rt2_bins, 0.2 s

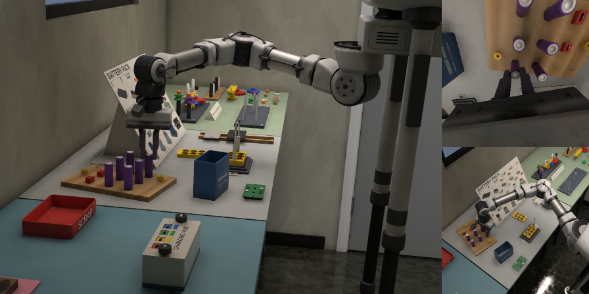R 761 152 75, 0 1 -100, 99 12 0, 20. Base. Camera 381 1662 548, 12 -95 -28, -99 -14 4

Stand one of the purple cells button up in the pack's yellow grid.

0 126 127 145 128 128 128 229 128 128 128
